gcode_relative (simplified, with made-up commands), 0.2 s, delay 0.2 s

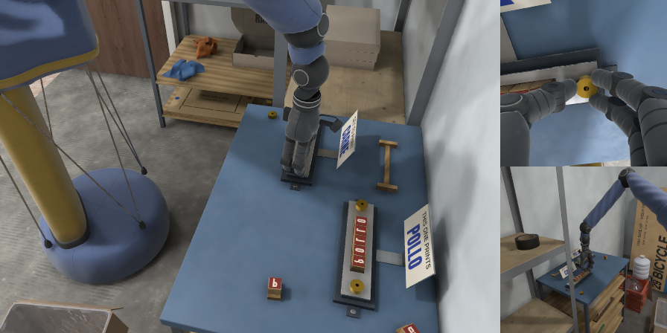R 486 -750 49, -1 1 -100, -81 -58 0, 14, tips 0 -19 175, 15 18 177, -15 18 177. Base. Camera 34 -1345 761, 33 63 -70, 88 -47 -1

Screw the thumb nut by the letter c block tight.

G91 G1 X-0.2 Y-0.9 Z0.5 A-0.1 B-0.1 C-21.6 S0.4
